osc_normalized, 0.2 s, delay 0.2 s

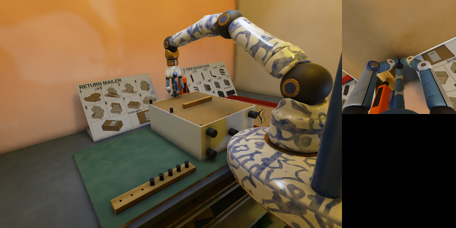R 663 -25 173, 0 -1 -100, 88 47 -1, 6, tips 0 -9 145, 10 5 145, -10 6 145. Base. Camera -130 567 434, 76 -54 -35, -60 -80 -7

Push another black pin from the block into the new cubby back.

[-0.001, -0.003, -0.050, 0.000, 0.000, 0.000, 0.68, 0.000, 0.000, 0.000, 0.000, 0.000, 0.000, 0.000, 0.000, 0.000, 0.000, 0.000, 0.000]
